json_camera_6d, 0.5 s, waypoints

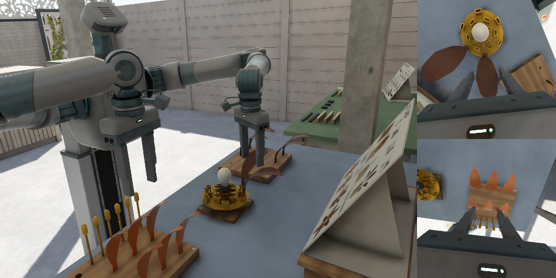R -155 100 715, 6 94 34, -55 32 -77, 62. L 145 64 1037, 8 93 36, -46 -29 84, 73. Base. Camera 578, -5 -94 -34
{"right": {"position": [-0.155, 0.100, 0.715], "rotation": [0.835, 0.144, -0.532, -0.548, 0.319, -0.774], "gripper": 0.062}, "left": {"position": [0.145, 0.064, 1.037], "rotation": [-0.884, 0.236, -0.404, -0.460, -0.287, 0.840], "gripper": 0.073}, "base": [0.000, 0.000, 0.000]}

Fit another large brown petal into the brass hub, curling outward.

{"right": {"position": [-0.155, 0.101, 0.715], "rotation": [0.835, 0.144, -0.532, -0.548, 0.318, -0.774], "gripper": 0.062}, "left": {"position": [0.143, 0.006, 1.028], "rotation": [-0.901, 0.225, -0.370, -0.425, -0.297, 0.855], "gripper": 0.073}, "base": [0.000, 0.000, 0.000]}
